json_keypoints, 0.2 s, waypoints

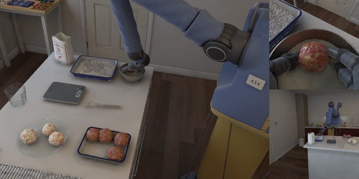R -88 -793 947, -40 -56 -72, -81 58 0, 50, tips 0 -37 177, 15 36 178, -15 36 178. Base. Camera 1088 -60 1890, -67 -40 -62, -55 83 6
{"arm": {"points": [-39.7, -725.4, 1034.2, -59.5, -813.0, 947.2, -116.6, -772.2, 947.5], "thumb": [0.0, -36.8, 176.7], "index": [15.2, 35.7, 178.1], "middle": [-15.2, 36.1, 177.8]}, "base": [0.0, 0.0, 0.000]}

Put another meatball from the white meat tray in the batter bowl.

{"arm": {"points": [-47.0, -736.9, 1050.4, -63.9, -809.3, 952.2, -109.2, -777.6, 952.2], "thumb": [0.0, -33.0, 176.1], "index": [15.2, 32.8, 177.6], "middle": [-15.2, 33.2, 177.7]}, "base": [0.0, -0.1, 0.000]}
